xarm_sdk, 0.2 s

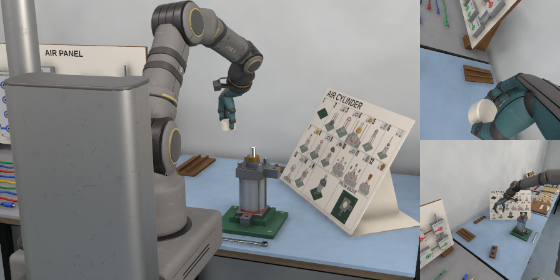R 598 30 1009, 1 -1 -100, 77 64 0, 31, tips 12 16 104, 18 59 105, 4 59 105. Base. Camera -901 -482 1414, 90 34 -27, 35 -94 -2
arm.set_servo_cartesian([598.4, 29.9, 1008.8, -179.9, 0.7, 129.9])
arm.set_gripper_position(323)
arm.move_thumb(12.3, 16.1, 104.5)
arm.move_index(17.9, 59.5, 105.1)
arm.move_middle(3.6, 59.2, 104.8)
base.move(0.0, 0.0, 0.0)

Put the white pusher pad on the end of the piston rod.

arm.set_servo_cartesian([533.1, -17.1, 1025.5, -179.9, 0.2, 147.4])
arm.set_gripper_position(165)
arm.move_thumb(13.3, 32.5, 100.6)
arm.move_index(17.3, 49.2, 102.4)
arm.move_middle(3.9, 54.0, 103.2)
